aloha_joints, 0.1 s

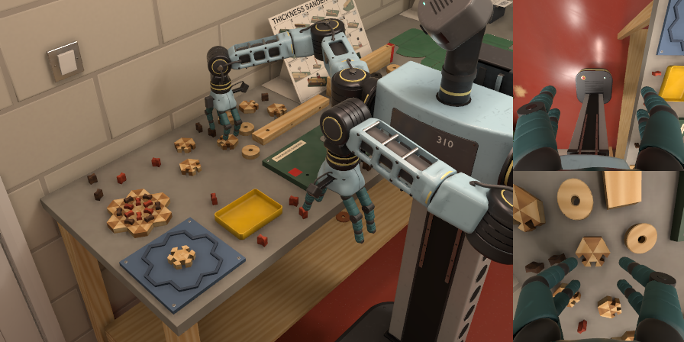R joints 86 135 -96 98 -88 80 62, 123 -654 70, 1 1 -100, 15 99 1, 56, tips 19 -36 131, 19 36 131, -19 36 131, -19 -36 131. L joints 105 9 -80 100 -73 99 3, 344 -51 245, 0 0 -100, 0 -100 0, 112, tips 19 66 131, 19 -66 131, -19 -66 131, -19 66 131. Torso joints 684. Base. Camera 1018 439 1001, -54 -58 -61, -71 70 -3
[1.838, 0.157, -1.399, 1.738, -1.270, 1.730, 0.058, 1.00, 0.019, 0.066, 0.131, 0.019, -0.066, 0.131, -0.019, -0.066, 0.131, -0.019, 0.066, 0.131, 1.509, 2.354, -1.683, 1.715, -1.540, 1.403, 1.077, 0.50, 0.019, -0.036, 0.131, 0.019, 0.036, 0.131, -0.019, 0.036, 0.131, -0.019, -0.036, 0.131, 0.684, 0.000, 0.000, 0.000]

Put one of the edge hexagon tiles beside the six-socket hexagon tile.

[1.837, 0.156, -1.400, 1.737, -1.271, 1.730, 0.057, 1.00, 0.019, 0.066, 0.131, 0.019, -0.066, 0.131, -0.019, -0.066, 0.131, -0.019, 0.066, 0.131, 1.512, 2.374, -1.737, 1.688, -1.549, 1.355, 1.037, 0.50, 0.019, -0.036, 0.131, 0.019, 0.037, 0.131, -0.019, 0.036, 0.131, -0.019, -0.037, 0.131, 0.684, 0.000, 0.000, 0.000]
